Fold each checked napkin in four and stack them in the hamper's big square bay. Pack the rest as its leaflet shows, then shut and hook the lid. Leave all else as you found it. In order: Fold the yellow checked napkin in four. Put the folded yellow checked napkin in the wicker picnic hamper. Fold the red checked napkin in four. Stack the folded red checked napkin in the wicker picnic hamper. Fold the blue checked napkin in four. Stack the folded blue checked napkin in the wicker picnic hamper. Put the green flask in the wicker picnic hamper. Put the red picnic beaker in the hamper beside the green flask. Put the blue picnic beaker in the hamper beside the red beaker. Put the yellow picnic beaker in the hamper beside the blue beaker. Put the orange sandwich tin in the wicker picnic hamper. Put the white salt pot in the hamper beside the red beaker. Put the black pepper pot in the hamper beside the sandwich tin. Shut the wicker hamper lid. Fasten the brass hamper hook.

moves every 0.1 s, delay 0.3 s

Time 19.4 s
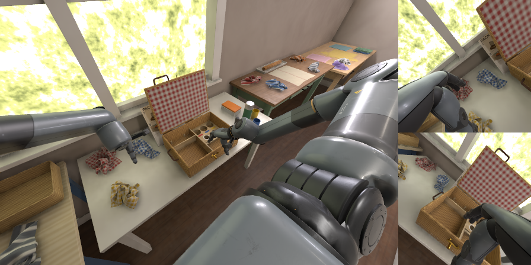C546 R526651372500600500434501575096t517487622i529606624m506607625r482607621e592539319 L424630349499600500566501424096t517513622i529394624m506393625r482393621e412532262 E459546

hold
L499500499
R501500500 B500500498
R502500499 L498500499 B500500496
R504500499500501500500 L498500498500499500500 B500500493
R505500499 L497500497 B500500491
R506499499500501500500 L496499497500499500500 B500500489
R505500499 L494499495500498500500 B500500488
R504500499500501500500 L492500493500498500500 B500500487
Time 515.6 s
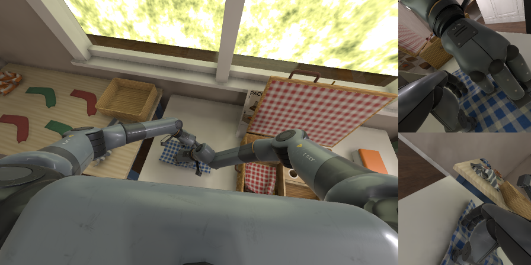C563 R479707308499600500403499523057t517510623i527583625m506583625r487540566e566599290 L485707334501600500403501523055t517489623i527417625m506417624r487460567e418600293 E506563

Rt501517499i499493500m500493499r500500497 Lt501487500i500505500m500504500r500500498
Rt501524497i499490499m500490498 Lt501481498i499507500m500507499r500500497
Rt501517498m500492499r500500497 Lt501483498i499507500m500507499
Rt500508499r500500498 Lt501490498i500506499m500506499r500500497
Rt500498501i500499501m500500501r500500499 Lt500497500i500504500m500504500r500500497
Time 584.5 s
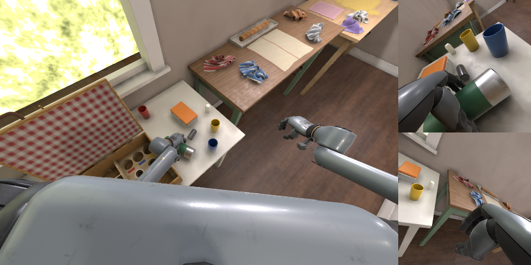C563 R597653329498600510481490598026t516525624i525568624m506568625r487540566e627562228 L471702331498600495454495411077t516500624i528407625m506406625r483406621e430619235 E506563

Lm500501500r500503500
Lt501487500i499507500m500504500
Lt500498500i500502500m500501500
Lt500492500i500505500m500503500r501506500
Lt500502500i500499500m500500499r500501500
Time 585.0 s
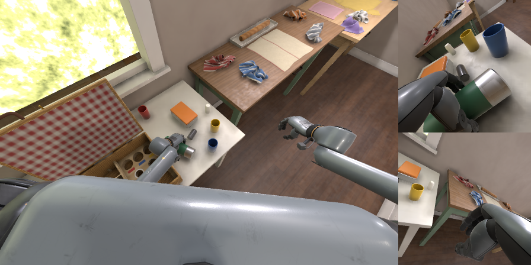C563 R597653329498600510481490598026t516525624i525568625m506568625r487540566e627562228 L471702331498600495454495411066t517494624i527412625m506412625r484412621e430619235 E506563

Lt500502500r500499500
Li500499500r500499500
Lt501486499i499508500m500504500r500502500
Lt502472497i499516499m500508500r500504500
Lt502463493i498521498m500511499r500505500
Lm500511499r500506500
Li498522497m500513498
Lt503466493m500512498
Lt503465492
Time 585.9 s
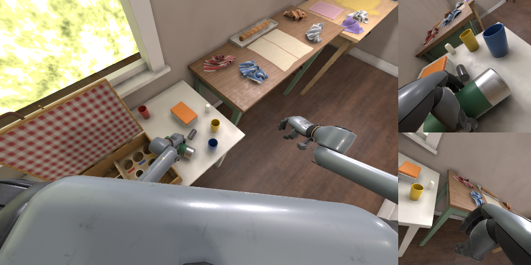C563 R597653329498600510480490598026t516525624i525568625m506568625r487540566e627562228 L471702331498600495454495411059t517490624i527415625m506414624r484414621e430619235 E506563

Lt503464492
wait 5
L500496500
L501492501
L501490502
L501490502
L501489502
L501490501
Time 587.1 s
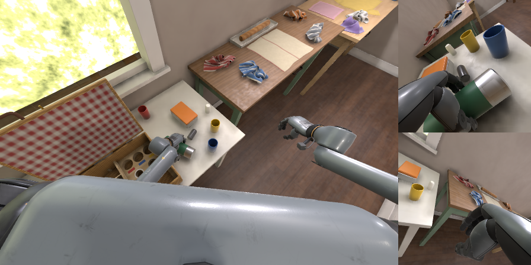C563 R597653329498600510481490598026t516525624i525568625m506568625r487540566e627562228 L471701331498600495454495411059t516490624i527415625m506415624r484414621e429619235 E506563

L501490501
L501491501
L500494501
hold
hold
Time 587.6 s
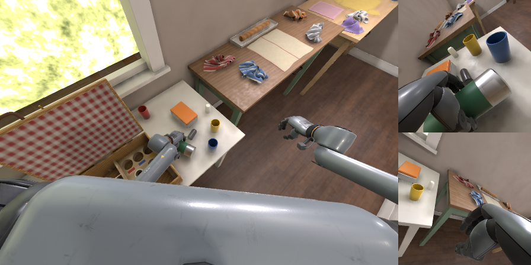C563 R597653329498600510480490598026t516525624i525568625m506568625r487540566e627562228 L472696332498600495454495411059t516490624i527415625m506415624r484414621e429619234 E506563

hold
L502490501
L503481502
L502478502
L501479502t504464492m500512498
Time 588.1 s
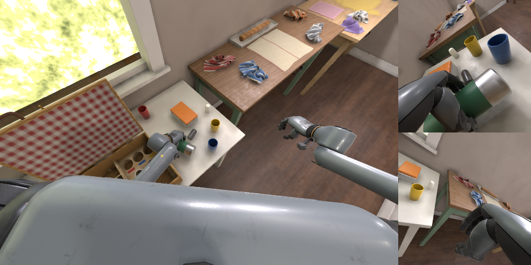C563 R597653329498600510480490598026t516525624i525568625m506568625r487540566e627562228 L472694332498600495454495411059t516490624i527415625m506415624r484414621e428619234 E506563

L501480502
L500480501
L500480500
L499480500
L498480500501498499500
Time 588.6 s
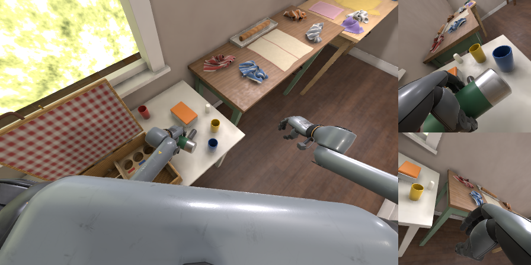C563 R597653329498600510480490598026t516525624i525568624m506568625r487540566e627562228 L473683333497600495454495411059t517490624i527415625m506415624r484415621e427619234 E506563

L497479498502496499500
L495478496502495499500
L493477495503495499500
L492478494503496499500
L491481493502496499500
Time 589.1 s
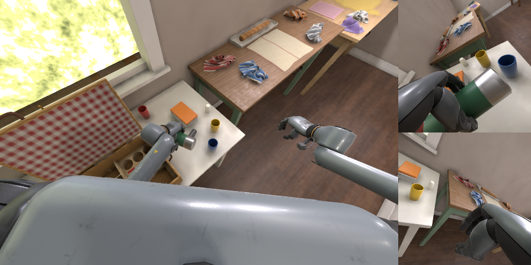C563 R597653329498600510480490598026t516525624i525568625m506568625r487540566e627562228 L472672333499600497458497409059t517490624i527415625m506415624r484415621e426618231 E506563

L490486493502495499500
L490491493502495500500
L489495493502495500500
L489498492503494499500
L488499491503494499500
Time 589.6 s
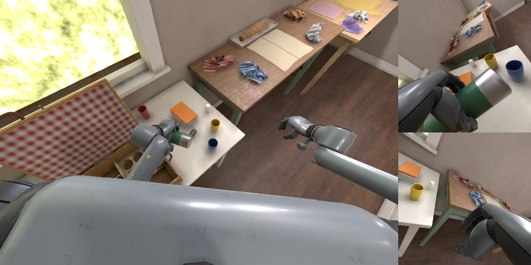C563 R597653329498600510480490598026t516525624i525568624m506568625r487540566e627562228 L467662329501600502466502406059t517490624i527415625m506415624r484415621e426616223 E506563

L487499491502494500500
L485500491502494500500
L484500490503494500500
L484499489503494500500
L483499488503494499500
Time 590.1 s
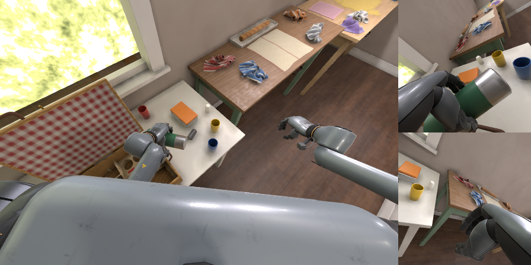C563 R597653329498600510480490598026t516525624i525568625m506568625r487540566e627562228 L460661325501600507477507403059t517490624i527415625m506415624r484415621e428612214 E506563

L482499488502494499500
L481499487502494500500
L479499487503494500500
L480500488502495500500
L488500492501497500500
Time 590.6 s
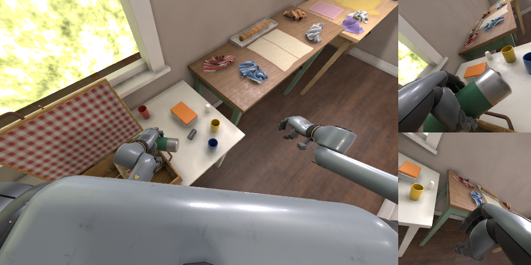C563 R597653329498600510480490598026t516525624i525568624m506568625r487540566e627562228 L452661320502599512487512401059t517490624i527415625m506415624r484415621e430607204 E506563

hold
L500499500
hold
hold
B501500506
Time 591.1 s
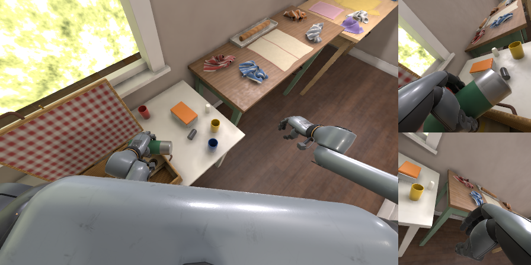C563 R597653329498600510480490598026t516525624i525568625m506568625r487540566e627562228 L444661315501599515495515401059t517490624i527415625m506415624r484415621e432602197 E506563

B503500516
B506500530
R499500502 L499500501 B508500541
B509500551
B511501559
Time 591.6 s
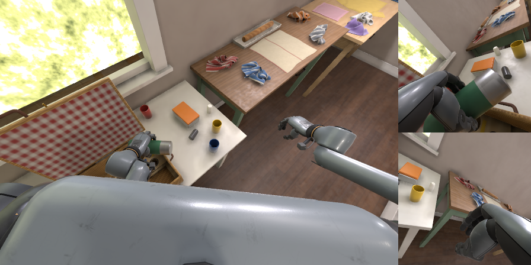C563 R597653329498599510481490598026t516525624i525568625m506568625r487540566e627562227 L444661315501599515495515401059t517490624i527415625m506415624r484415621e431603198 E506563

R499500500 L499499499 B513501566
B514501570
L499499500 B514501574
B515501577
R499500500 B515501578
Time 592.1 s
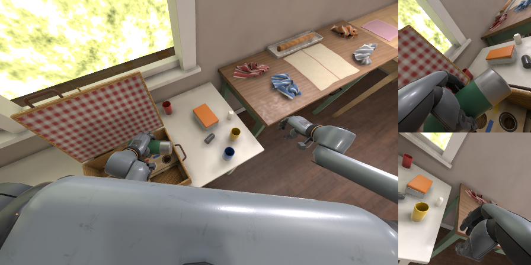C563 R597653330498600510480490598026t516525624i525568625m506568625r487540566e627562224 L444661315501599515495515401059t517490624i527415625m506415624r484415621e430602198 E506563

B515501577
B514501573
B513501568
B512501561
B510501553
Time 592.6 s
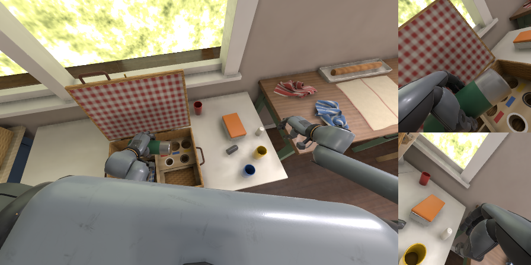C563 R597653329498600510480490598026t516525624i525568625m506568625r487540566e627563223 L444661315501599515495515401059t517490624i527415625m506415624r484415621e430602198 E506563

R501499499 B508501543
B506501532
L501499499 B505501521
R501500498 B502500510
L501498500
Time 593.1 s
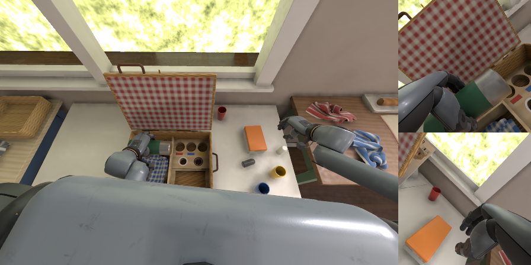C563 R597653329498600509480490598026t516525624i525568624m506568625r487540566e627562226 L444662315501599515495515401059t517490624i527415625m506415624r484415621e431602197 E506563

hold
hold
hold
R500500500
hold
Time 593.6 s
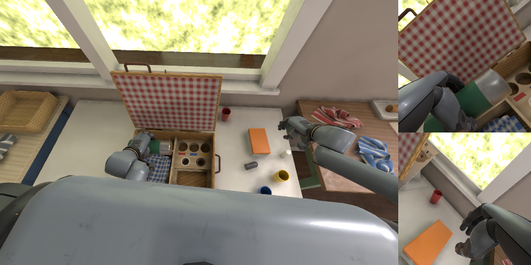C563 R597653329498600510481490598026t516525624i525568625m506568625r487540566e627562228 L444661315501599515495515401059t517490624i527415625m506415624r484415621e431602197 E506563

hold
hold
L498502507502500500500
L496505516503500500500
L495506519503500500500
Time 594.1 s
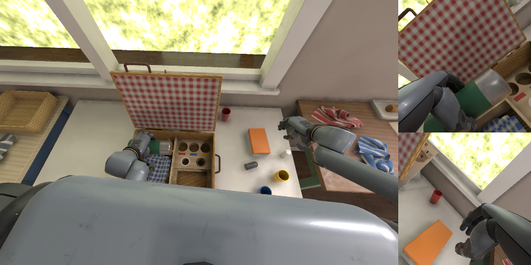C563 R597653329498600510481490598026t516525624i525568625m506568625r487540566e627562228 L444661315501599515495515401059t517490624i527415625m506415624r484415621e431602197 E506563

L495507517504500500500t502464493i499521498r500505500
L496508514504500499500
L496508512504500499500
L497508509504500500500
L498509507504500500500e500504506
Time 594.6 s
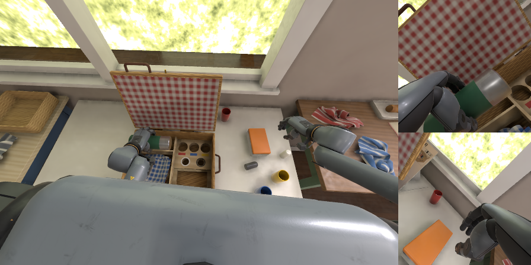C563 R597653329498600510480490598026t516525624i525568625m506568625r487540566e627562227 L442665323501598520495520402059t517491624i527415625m506415624r484415621e431606202 E506563

L498511506e497503506
L498512505502500500500e497503506
L498512504e501503506
L498514503501500500500e504504505
L498514503502500500500e506504505
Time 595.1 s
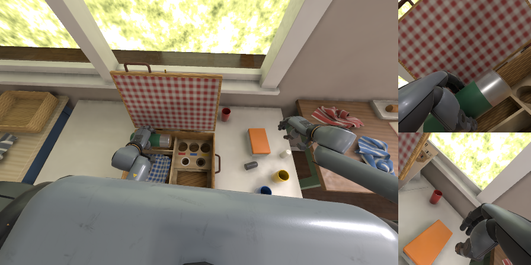C563 R597653329498600510480490598026t516525624i525568624m506568625r487540566e627562228 L440671328502597526495526404059t516491624i527415625m506415624r484415621e430609206 E506563

L499515502e507504505
L499517501501500500500e508504505
L499517501501500500500e508504505
L500510500e505503503
Le502501500
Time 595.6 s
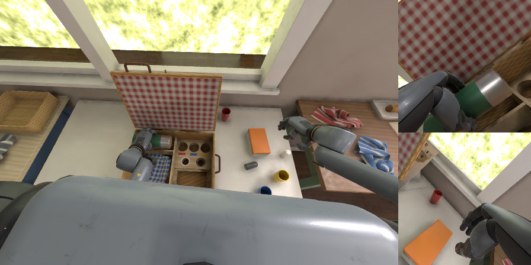C563 R597653329498600510481490598026t516525624i525568625m506568625r487540566e627562228 L440678330502596528495528404059t516491624i527415625m506415624r484415621e432611209 E506563

Lt504463492i499521497r500505499
hold
hold
L500501500
L500504500
L500505500
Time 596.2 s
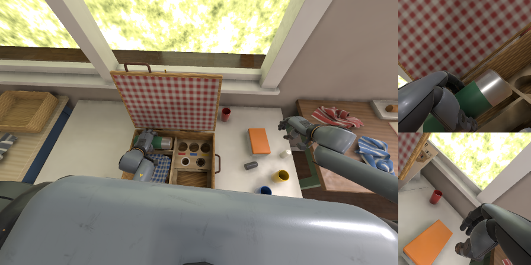C563 R597653329498600510481490598026t516525624i525568625m506568625r487540566e627562228 L440683330502596529495529405059t516491624i527416625m506415624r484415621e435612211 E506563

L500505500
L500505500
L500505500
L500504500
L500504500
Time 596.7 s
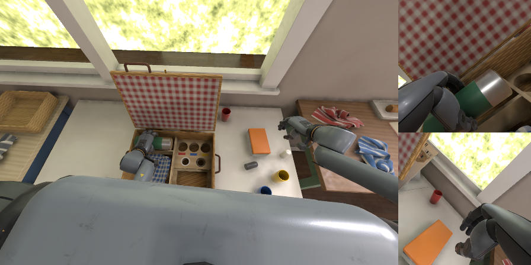C563 R597653329498600510481490598026t516525624i525568625m506568625r487540566e627562228 L440685330502596529495529405059t516491624i527416625m506415624r484415621e436613211 E506563

hold
hold
hold
hold
hold
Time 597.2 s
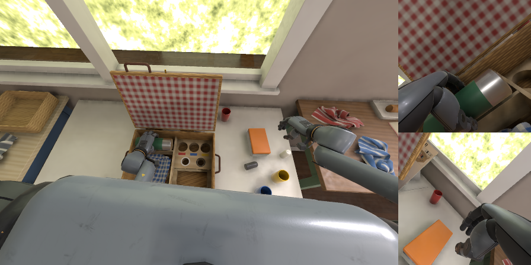C563 R597653329498600510480490598026t516525624i525568625m506568625r487540566e627562228 L439688331502596529495529405059t517491624i527416625m506415624r484415621e436614213 E506563

L500500499t502481498i500511499m500506499r500503500
Lt500499500i500501500m500501500r500501500
L500500498t500501500i500499500m500499500r500499500
hold
L500501497t500501500i500499500m500499500r500498500
L500501496t500501500i500499500m500499500r500498500
Lt500509499i501493500m500493500r499492500
L499500497t500507500i501493500m500492500r499492500
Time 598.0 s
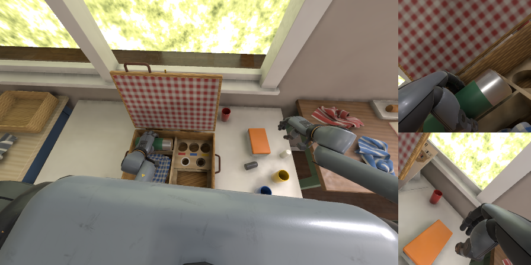C563 R597653329498600510480490598026t516525624i525568625m506568625r487540566e627562228 L439688330502596529494529405063t517493624i527413625m506413624r484413621e436613212 E506563

L499500497t500504500i501494500m500493500
Li500498500m500497500r500499500
L500500499i500502500m500502500r500502500
L500499499i500504500m500504500r500503500
L500498500
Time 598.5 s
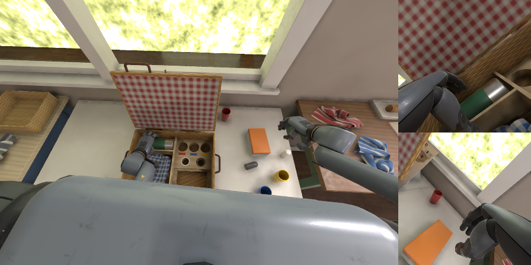C563 R597653329498600510481490598026t516525624i525568625m506568625r487540566e627562228 L439688329502596529495529405079t517500623i528404625m506403624r483404621e437613212 E506563

L500497500
L500496499
L500495499
L500494500
L500494500
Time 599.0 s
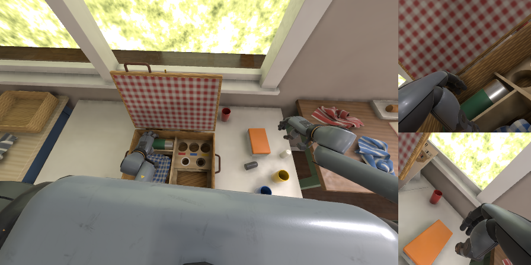C563 R597653329498600510481490598026t516525624i525568625m506568625r487540566e627562228 L439687329502596529495529405075t517499623i528408625m506407624r483407621e436613211 E506563

L500494500
L500492500
L499490499499500500500
L499488498497500500500e488496497
L500484497495500500500e485495497
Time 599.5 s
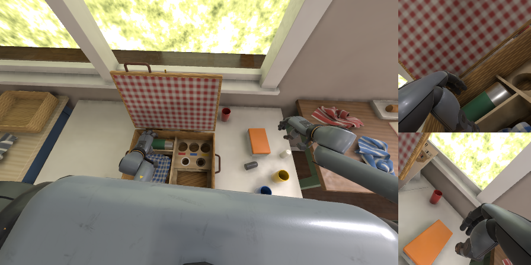C563 R597653329498600510480490598026t516525624i525568625m506568625r487540566e627562228 L439684329502596529495529405075t517499623i528408625m506407624r483407621e435612210 E506563

L500481496495500500500e485494496
L500478495496500501500e486493495
L500478495496500501500
L500486496
hold
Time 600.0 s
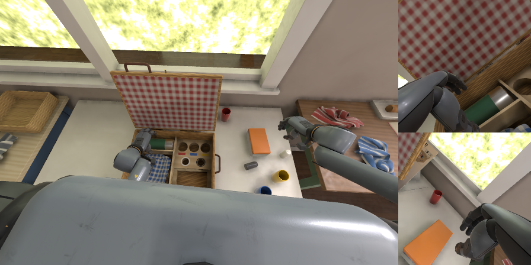C563 R597653329498600510480490598026t516525624i525568625m506568625r487540566e627562228 L439675327501597523495523403075t517499623i528408625m506407624r483407621e430610208 E506563

hold
hold
hold
R489501509500497499500t500498500i500502500m500502500 L497496499
R478502519500494498500t500493500i501507500m500508500 L493492497499500500500
R474502523500493497500t500487500i501513500m500513500 L491491496
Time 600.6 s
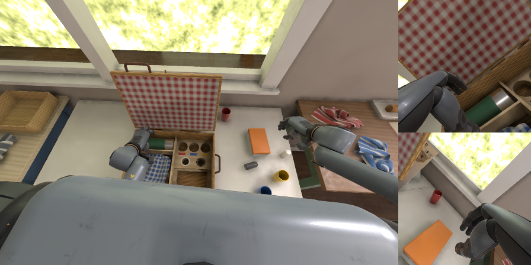C563 R597653329498600510480490598026t516525624i525568625m506568625r487540566e627562228 L439671325501598520495520402075t517499623i528408625m506407624r483407621e426608206 E506563

R475503523499492497500t500484500i502516500m500516500 L491490497499500500500
R476504523499492498500t500483500i502516500m500516500 L490491497498500500500
R476504522500493498500 L490491496
R476506521500493498500 L491491496499500500500
R477506521500492498500 L491493496
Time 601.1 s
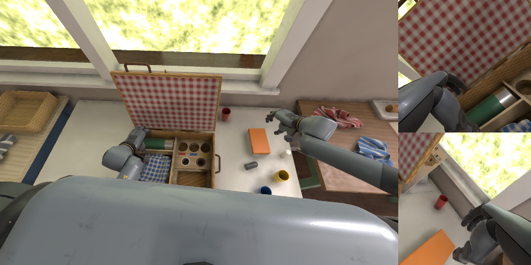C563 R586654339501600509468492595056t516511624i527583625m506583625r487540566e627567238 L435666324501598518495518402075t517499623i528408625m506407624r483407621e422605205 E506563

R477506521500492497500 L490493496499500500500
R477507521500493497500 L489494496
R478508521500493498500 L489494496499500500500
R478508521500493498500t501498500i500502500m500502500 L489495496499500500500
R479508521501493498500 L489496496498500500500
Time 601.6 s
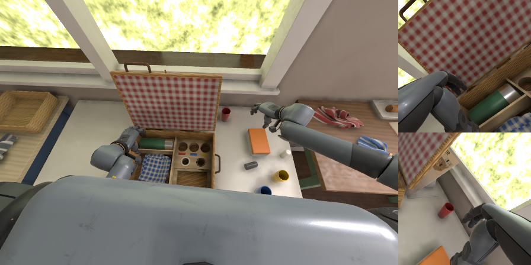C563 R573658351504600509455494589073t516502624i528591625m506591625r487540566e622574253 L430662322501599516495516401075t517499623i528408625m506407624r483407621e416601203 E506563

R479509521501494498500i500502500 L489496496
R479510521501495498500 L488495496499500500500
R479511520501495497500 L488496496
R480513520501495497500 L488497495499500500500
R480514520501495498500 L487496495499500500500
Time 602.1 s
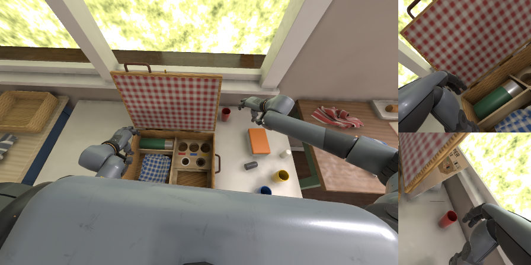C563 R561663363507599510444496583076t517500624i528593625m506593625r487540566e615580267 L423659319501599514495514401075t517499623i528408625m506407624r483407621e410597202 E506563

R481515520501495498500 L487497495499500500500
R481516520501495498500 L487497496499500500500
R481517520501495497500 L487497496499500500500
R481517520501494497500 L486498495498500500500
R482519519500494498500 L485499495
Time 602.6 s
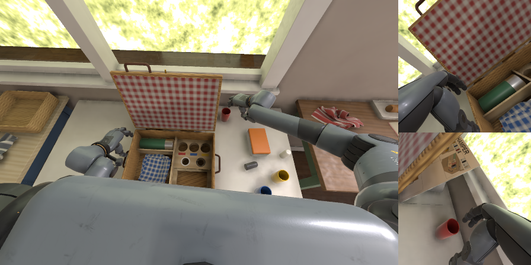C563 R550671374511599512436498577077t517500624i528593625m506593625r487540566e603586279 L416657317501599512495512401075t517499623i528408625m506407624r483407621e405591201 E506563

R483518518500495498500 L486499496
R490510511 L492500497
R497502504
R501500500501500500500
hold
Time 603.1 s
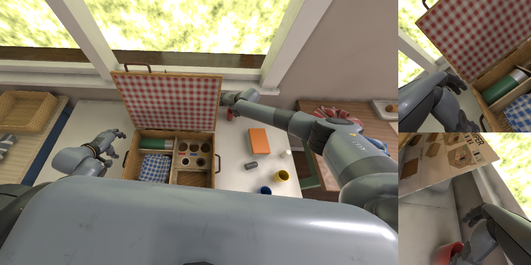C563 R541681384514598513428501570077t517500624i528593625m506593625r487540566e586587292 L409657314501599510495510401075t517499623i528408625m506407624r483407621e400585200 E506563

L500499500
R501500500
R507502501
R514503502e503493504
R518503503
